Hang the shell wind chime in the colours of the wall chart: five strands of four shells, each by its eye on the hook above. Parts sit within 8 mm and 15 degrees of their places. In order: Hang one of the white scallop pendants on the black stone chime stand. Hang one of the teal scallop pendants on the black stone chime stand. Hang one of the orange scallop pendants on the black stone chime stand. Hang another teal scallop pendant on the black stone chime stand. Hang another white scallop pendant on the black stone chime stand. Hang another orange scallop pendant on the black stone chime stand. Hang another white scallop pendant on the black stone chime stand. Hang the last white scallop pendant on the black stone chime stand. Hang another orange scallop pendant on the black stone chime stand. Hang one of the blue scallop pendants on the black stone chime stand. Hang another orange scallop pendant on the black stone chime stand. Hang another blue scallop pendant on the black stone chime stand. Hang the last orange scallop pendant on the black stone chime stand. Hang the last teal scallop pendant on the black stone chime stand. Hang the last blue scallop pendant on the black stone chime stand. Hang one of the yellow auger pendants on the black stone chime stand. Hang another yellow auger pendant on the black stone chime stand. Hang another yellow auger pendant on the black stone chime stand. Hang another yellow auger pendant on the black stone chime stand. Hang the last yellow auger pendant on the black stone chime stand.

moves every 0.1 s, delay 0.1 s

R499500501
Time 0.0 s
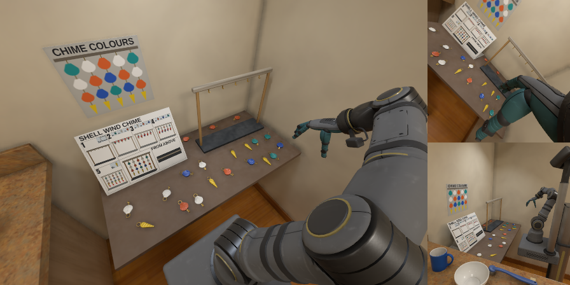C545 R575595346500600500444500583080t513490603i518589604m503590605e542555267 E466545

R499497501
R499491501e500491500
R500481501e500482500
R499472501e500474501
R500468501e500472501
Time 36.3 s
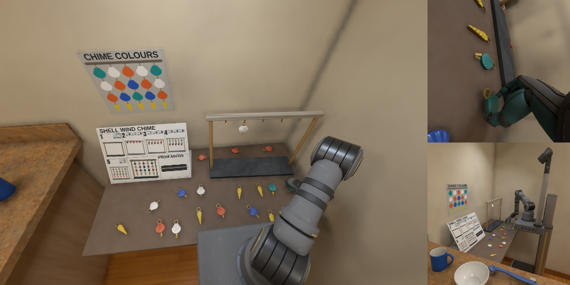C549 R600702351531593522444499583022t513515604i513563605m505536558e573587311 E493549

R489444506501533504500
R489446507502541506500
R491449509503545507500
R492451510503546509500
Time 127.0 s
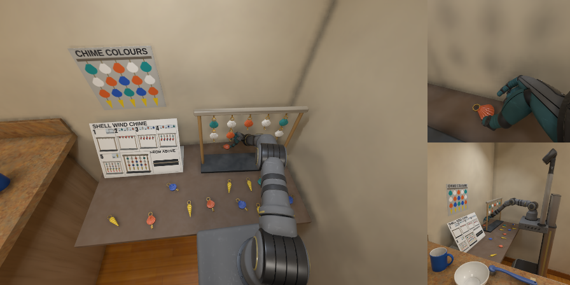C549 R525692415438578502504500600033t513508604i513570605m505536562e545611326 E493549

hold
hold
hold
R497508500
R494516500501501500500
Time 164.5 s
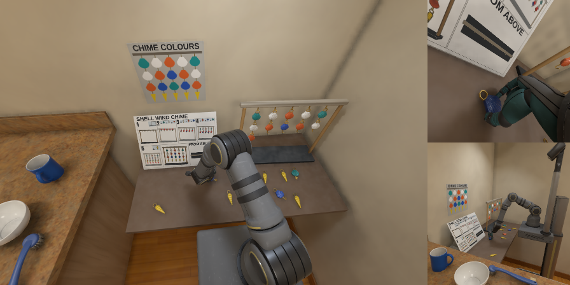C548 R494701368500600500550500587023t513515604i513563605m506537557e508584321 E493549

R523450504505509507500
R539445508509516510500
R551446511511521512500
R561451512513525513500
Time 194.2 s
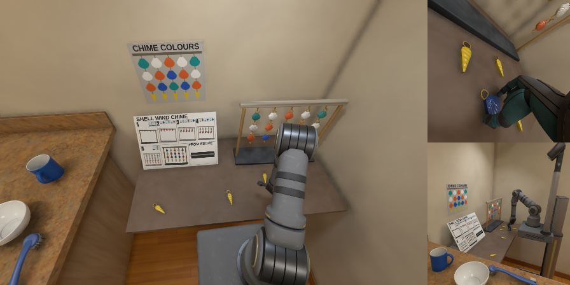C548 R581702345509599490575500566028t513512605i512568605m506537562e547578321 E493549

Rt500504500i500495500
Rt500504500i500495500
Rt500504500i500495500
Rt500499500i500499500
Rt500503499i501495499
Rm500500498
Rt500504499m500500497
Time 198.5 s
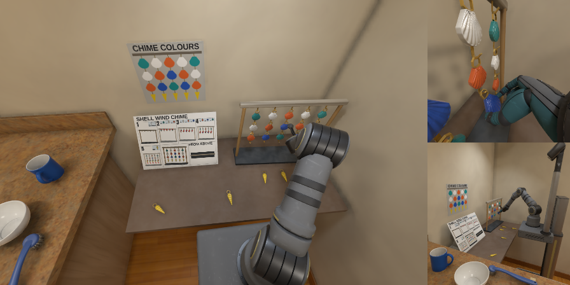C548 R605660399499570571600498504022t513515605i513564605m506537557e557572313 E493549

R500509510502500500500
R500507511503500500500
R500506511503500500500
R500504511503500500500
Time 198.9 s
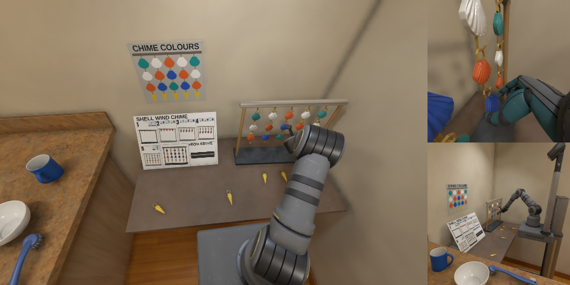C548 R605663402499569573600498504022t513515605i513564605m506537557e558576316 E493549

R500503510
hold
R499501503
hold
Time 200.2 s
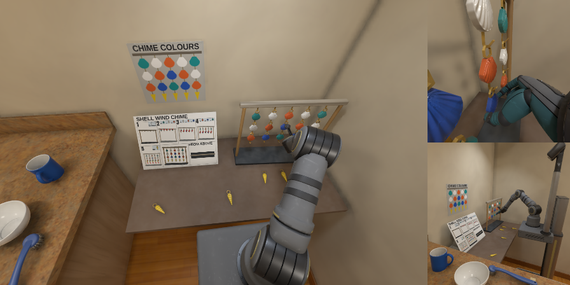C548 R605664405499567574600498504025t513514605i513566605m506537557e558579317 E493549

Ri500504500m500500503
Rm500500504
Rt499498500
R500499499m500500502
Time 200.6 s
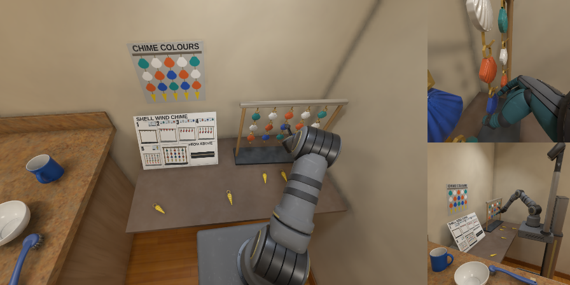C548 R605664405499567574600498504032t513509605i512570606m506537560e558579317 E493549

R500495494
R500489486499500499500e502487489
R499485473496503497500
R497485462492505496500
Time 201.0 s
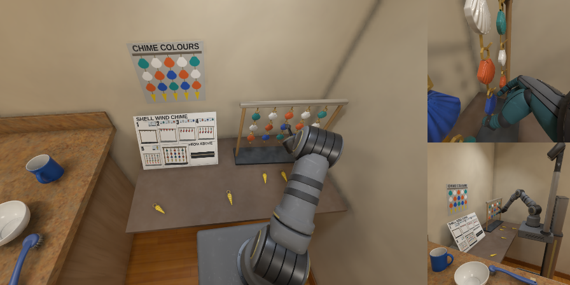C548 R605662403499567574600498504033t513508605i512570606m506537562e558577316 E493549

R492492457485508494500
R488502458478508493500t500502500i500498500
R486513464473506494500t500508500i500496500
R485521471470503497500t500506500i500496500
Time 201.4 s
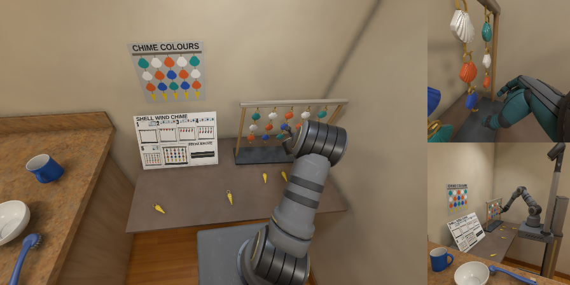C548 R603660389510579560599490497032t512508605i512569606m506537562e549568312 E493549

R486527477469500500500i500495500
R486531481468497502500t500504500i500495500
R486536484466494504500t500501500i500498500
R487540487465493505500t500505499i500495499m500500499
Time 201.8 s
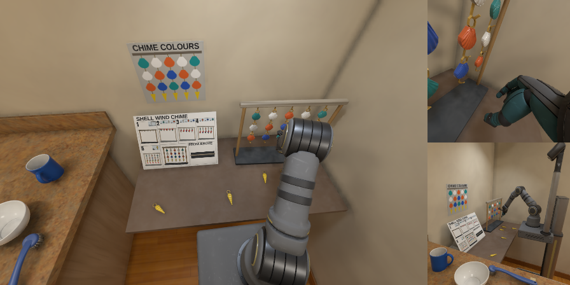C548 R599668380511594534599489499024t513514605i512564606m506537562e547569314 E493549

R489544490466493505500t500502500i500498500m500500501
R491546492468494504500t500503500i500496500m499500500
R493542493476496503500t500500501i500501500m500500501
R495534495483497502500t500499500i500501500
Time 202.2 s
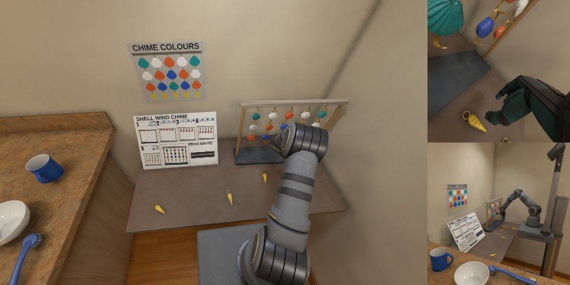C548 R595682375505600496599496510019t513517605i513561605m505537562e552579320 E493549

R497521497t500499500i500501500
hold
hold
hold
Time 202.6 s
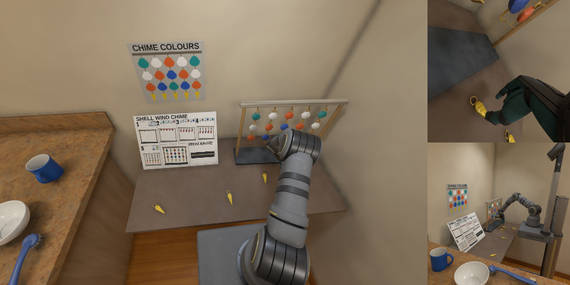C548 R593691373503598481599499513020t513517605i513562605m506537562e554587324 E493549

hold
R501509499500501501500
R501518499499501501500
R501525498
R500525498
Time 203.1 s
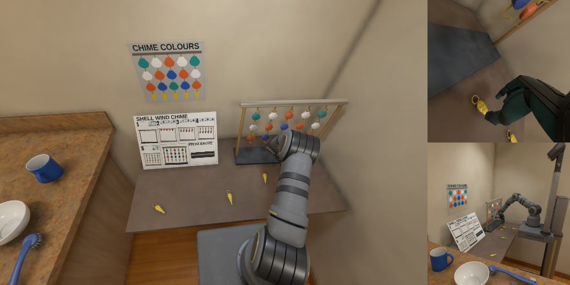C548 R593695373502598481599500512019t513517605i513562605m506537562e555591325 E493549

R500520498
R500514498
R500508499
R500504500
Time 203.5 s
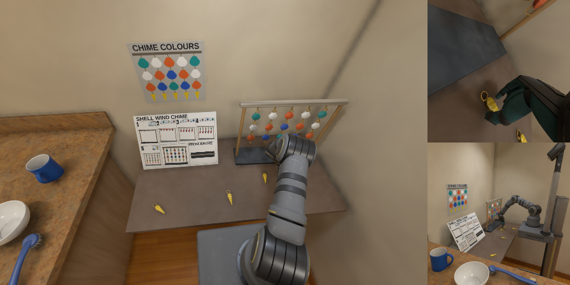C548 R593701372502598480599500512019t513517605i513562605m506537562e555595326 E493549

R500502500
hold
Rt500504500i500497500
Rt500506500i500495500
hold
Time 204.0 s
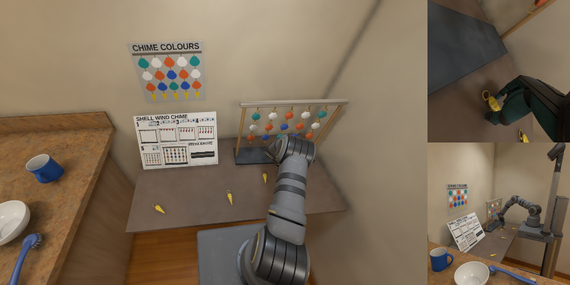C548 R593702372502598480599500512019t512518605i512561605m506537562e555595327 E493549

Rt500506500i500494500
Rt501506500i501494500
Rt501506500i501494500
Rt501506500i501493500
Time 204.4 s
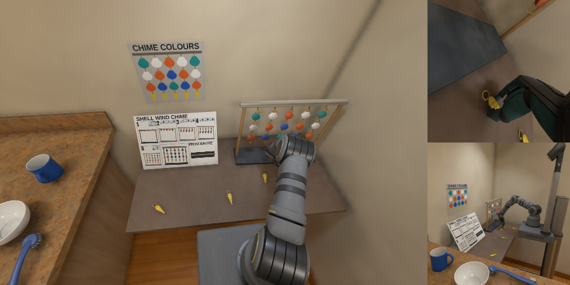C548 R594702372502598480599500512010t512524605i513556606m506537562e555595327 E493549

Rt501506499i501493499
Rt501504499i501495499
Rt501505498i501494498m500500498
Rm500500497
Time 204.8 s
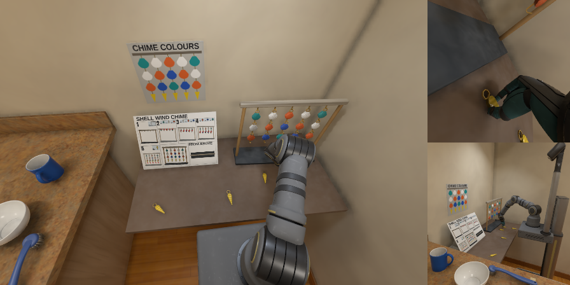C548 R594702372503598480599500512007t513526605i513555606m506537562e555595327 E493549

Rt500504499
Rm500500497
hold
hold
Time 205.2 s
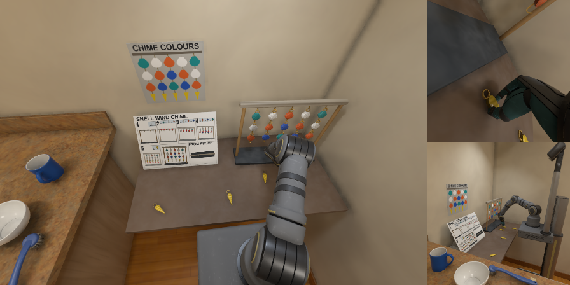C548 R594702372503598480599500512007t513526605i513555606m506537559e555595327 E493549

R499491501
R498478502502500501500
R494459504508500500500
R487447505516500500500
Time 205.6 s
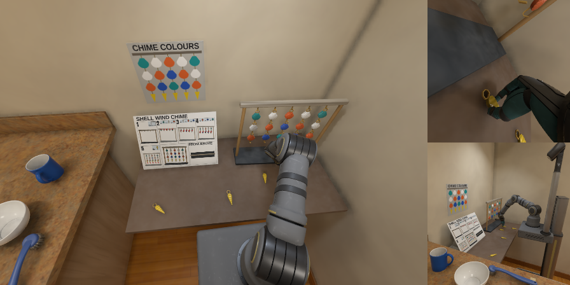C548 R593698373502598482599500512007t513526605i513554606m506537558e555593326 E493549

R477444508524500499500
R469449509529501500500
R465458511531503500500
R463467513531504502500
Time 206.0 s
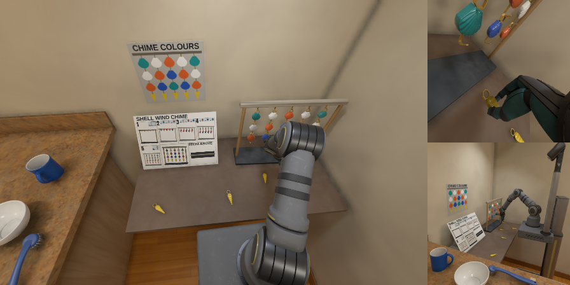C548 R584678377503599514599495511007t513526605i513554606m506537558e546572317 E493549

R463475516530504503500
R465481519530503504500
R469489523528502504500
R474497526525501504500
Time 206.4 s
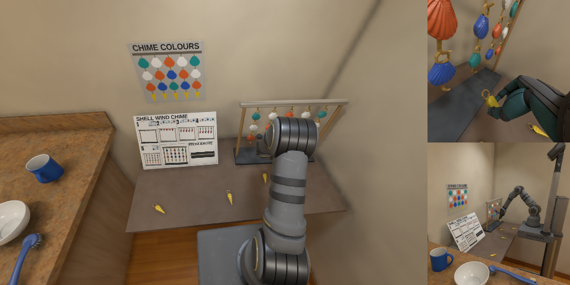C548 R574671383502590543600495506007t513526605i513554606m506537558e539568315 E493549

R480505527519500503500
R487509525514499502500
R493508517
hold
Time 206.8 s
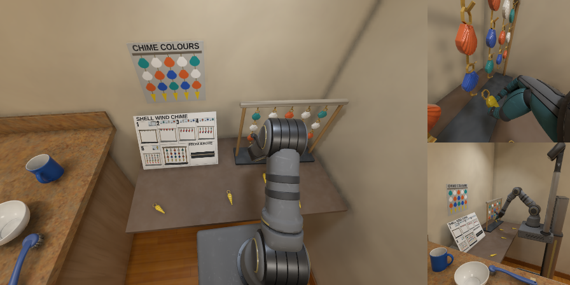C548 R567672392499579561600497505007t513526605i513554606m506537558e536571318 E493549

hold
hold
hold
R502501503500501501500
R502502505501502502500
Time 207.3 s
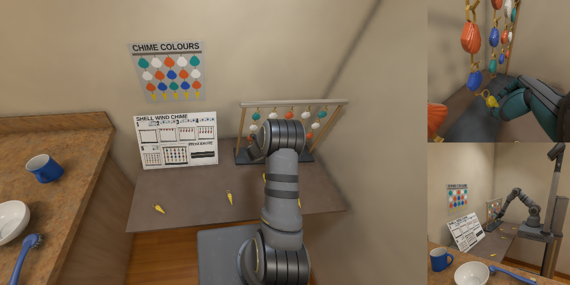C548 R566673394499578563600497505007t513526605i513554606m506537558e536573319 E493549

R502504507
R501505507
R501505508
R500506508
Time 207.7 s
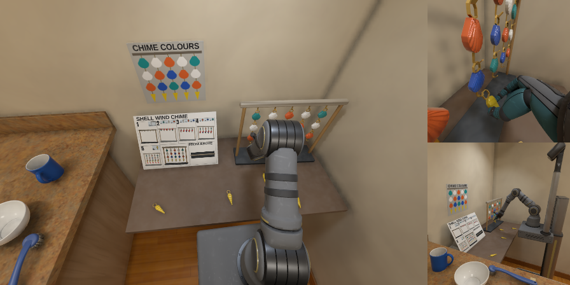C548 R567674396498577563600499504007t513526605i513554606m506537558e537574320 E493549

R500508507
R500510506501500500500
R501511505510500500500
R501512506521500501500
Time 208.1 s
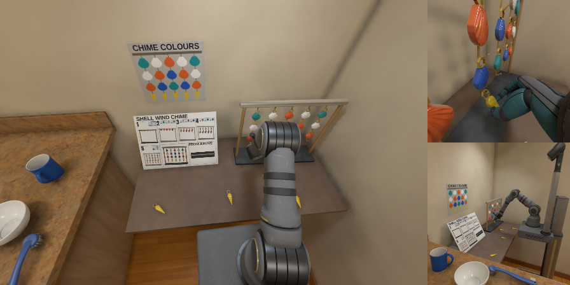C548 R567677398499577564600499503007t513526605i513554606m506537558e537577322 E493549

R500511507529500502500
R498510508531500502500
R498508507530500502500
R499506506526500502500
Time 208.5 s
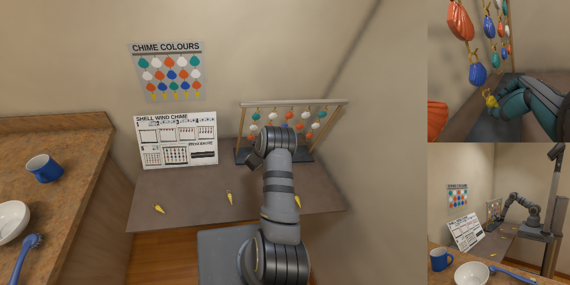C548 R567680401498554584600499503007t512526605i513554606m506537558e539585326 E493549

R499504504518499501500
hold
R500500501
hold
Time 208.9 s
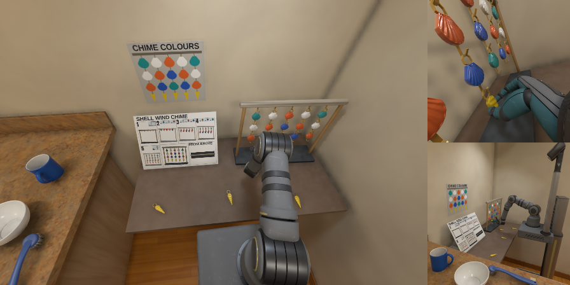C548 R567681403497536593600499503007t512526605i513554606m506537558e540594329 E493549

hold
hold
hold
Rt500502499i500497499
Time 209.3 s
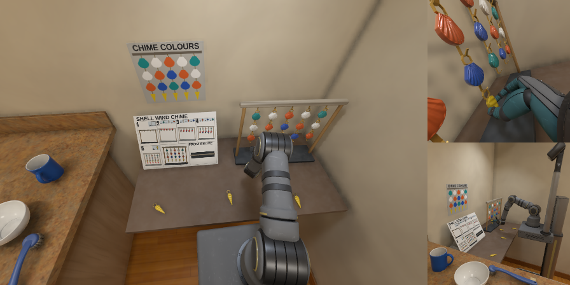C548 R567681403497536593600499503007t512526605i513554606m506537558e540594330 E493549

Rt501500500i500499500
Rt500499500i500501500
Rt500499500i500502500
Rt500498500i500503500
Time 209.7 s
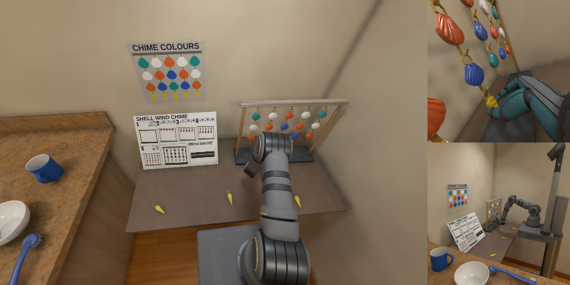C548 R567681403497536593600499503009t513524605i513555606m506537558e540594330 E493549

Rt500497500i500503500
Rt500493500i500507500m500500502
Ri500505500
Rm500500503
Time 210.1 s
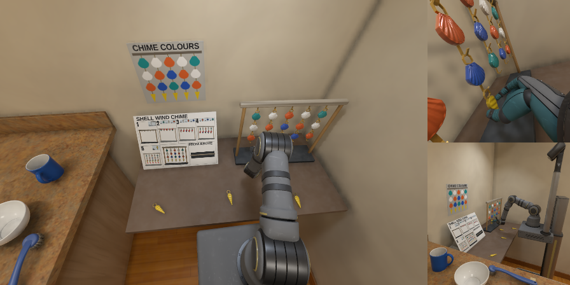C548 R567681403497536593600499503016t512520605i513560606m506537559e540594330 E493549

hold
Rm499500502
hold
R500498495
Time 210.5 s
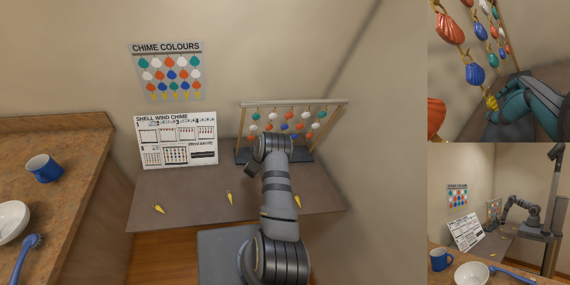C548 R567681403497536593600499503019t512517605i513562606m505537562e540594330 E493549

R500495487499500500500
R494492477494497500500
R484489468487492501500
R469489463480486500500
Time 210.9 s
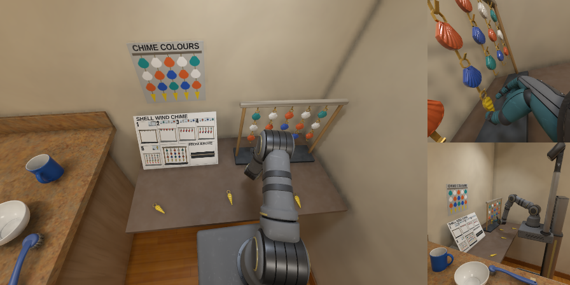C548 R566679398496539592600499505020t512517605i513562606m505537562e540591329 E493549

R456490461474480499500
R445493463471477497500
R438495465470476495500
R433497467471476493500
